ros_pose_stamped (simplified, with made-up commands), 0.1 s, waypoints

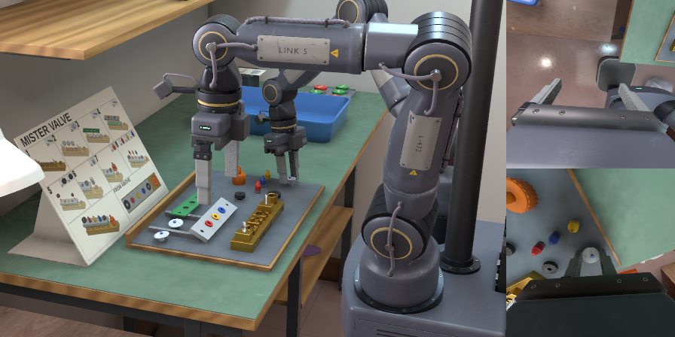R 424 -419 838, -16 8 -98, -43 -90 0, 32. L 326 360 1135, 0 0 -100, 0 -100 0, 110. Base. Camera -96 1501 1630, 29 -89 -36, -95 -31 2
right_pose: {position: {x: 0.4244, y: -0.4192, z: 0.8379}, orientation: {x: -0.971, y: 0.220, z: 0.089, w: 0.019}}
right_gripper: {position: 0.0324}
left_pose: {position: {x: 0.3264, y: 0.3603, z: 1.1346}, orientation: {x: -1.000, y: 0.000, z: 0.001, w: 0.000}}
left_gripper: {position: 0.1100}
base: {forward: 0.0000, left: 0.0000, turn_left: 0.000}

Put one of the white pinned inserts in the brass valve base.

right_pose: {position: {x: 0.4256, y: -0.3872, z: 0.8807}, orientation: {x: -0.957, y: 0.278, z: 0.080, w: 0.013}}
right_gripper: {position: 0.0262}
left_pose: {position: {x: 0.3263, y: 0.3606, z: 1.1346}, orientation: {x: -1.000, y: 0.000, z: 0.001, w: 0.000}}
base: {forward: -0.0001, left: 0.0002, turn_left: 0.001}
